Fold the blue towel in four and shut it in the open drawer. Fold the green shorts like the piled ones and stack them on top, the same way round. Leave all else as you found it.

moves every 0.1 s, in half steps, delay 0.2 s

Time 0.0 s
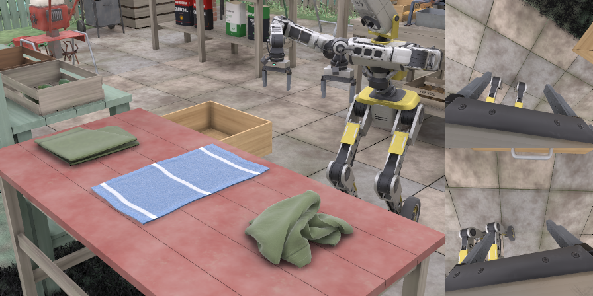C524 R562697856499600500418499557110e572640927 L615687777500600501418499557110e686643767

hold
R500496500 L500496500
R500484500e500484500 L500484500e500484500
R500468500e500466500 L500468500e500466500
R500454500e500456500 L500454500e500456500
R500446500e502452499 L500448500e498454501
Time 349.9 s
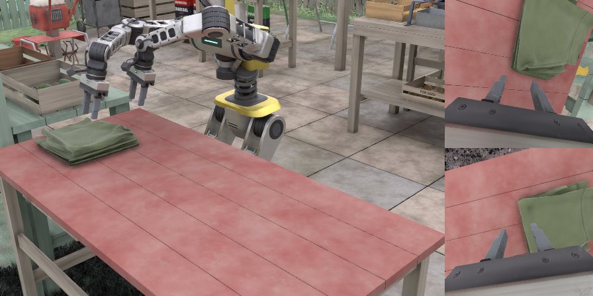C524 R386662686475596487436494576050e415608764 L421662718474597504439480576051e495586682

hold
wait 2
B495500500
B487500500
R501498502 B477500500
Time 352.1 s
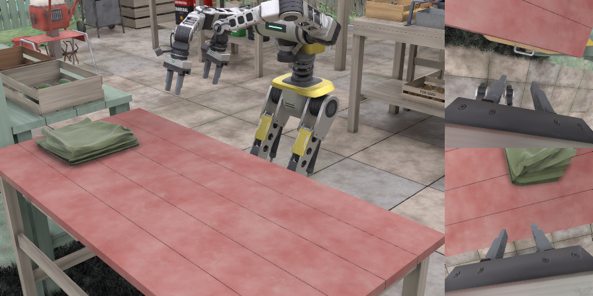C524 R457662747475596487436494577050e489608827 L492661779474597504439480577051e568586745

B464500499
B471500500
B480500500
B489500500
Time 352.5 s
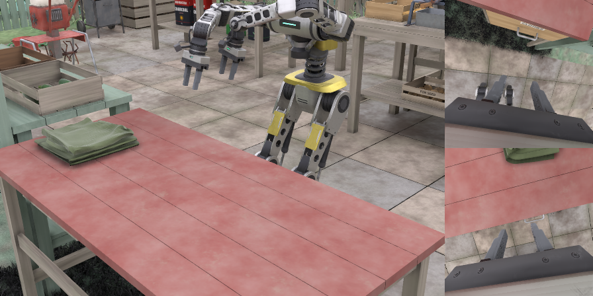C524 R470662759475596487436494577050e501608837 L506661791474596504439480577051e581586755

hold
hold
hold
hold
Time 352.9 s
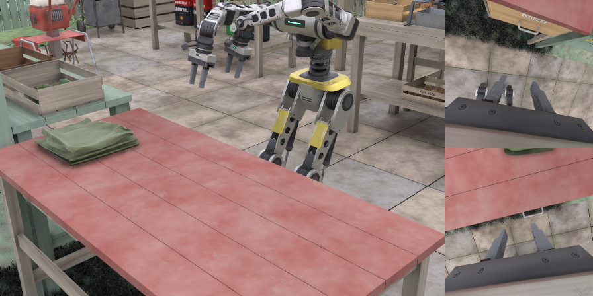C524 R473662762475596487436494577050e504608839 L509662794474597504439480577051e583586757

hold
R500500500
hold
hold
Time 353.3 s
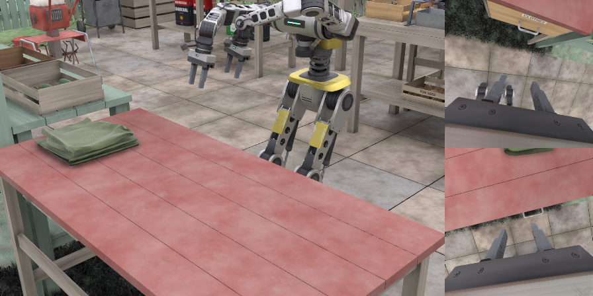C524 R473662762475596487436494577050e504608839 L509662793474597504439480577051e583586757

hold
hold
hold
hold
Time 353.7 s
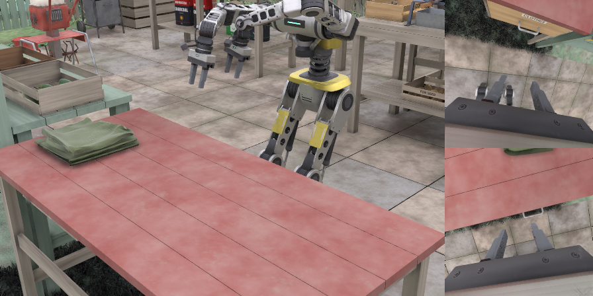C524 R473662762475596487436494577050e504608839 L509662794474597504439480577051e583586757

done
